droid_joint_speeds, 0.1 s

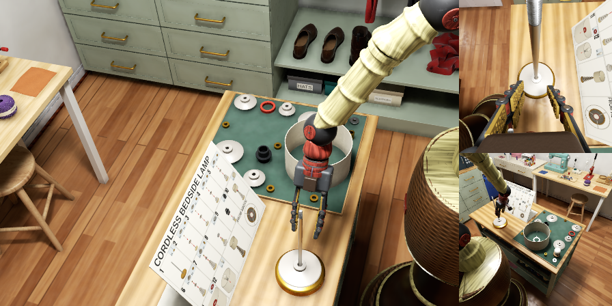R joints -9 -5 59 97 52 32 -120, 469 190 167, 6 43 -90, 99 -12 1, 47. Torso joints 309. Base. Camera 385 994 1383, 21 -63 -75, -97 -21 -9

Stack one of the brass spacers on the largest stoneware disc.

[0.33, -0.37, -0.39, 0.30, -0.54, 0.49, 0.26, 0.64, 0.000, 0.000, 0.000, 0.00]
